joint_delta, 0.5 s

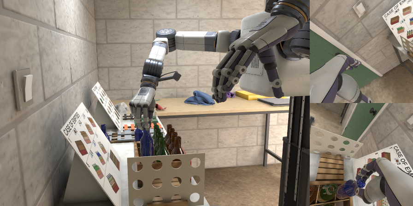R joints 96 35 -114 110 73 -32 24, 497 -21 210, -1 4 -100, 50 87 3, 15, tips 15 31 124, 24 61 126, 5 62 125, -10 42 56, -22 42 51. L joints 109 112 -85 134 -93 77 -157, 349 430 390, 0 0 -100, -100 0 0, 96, tips 15 12 123, 21 -106 124, 4 -106 125, -13 -107 122, -28 -104 102. Torso joints 798. Base. Camera 580 895 467, -12 -97 -19, -99 13 -2

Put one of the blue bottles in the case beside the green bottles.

R427488493465415528526485t501512497i499493498m500494498r500501500l500500500 L500502499501500499499500 B500500500
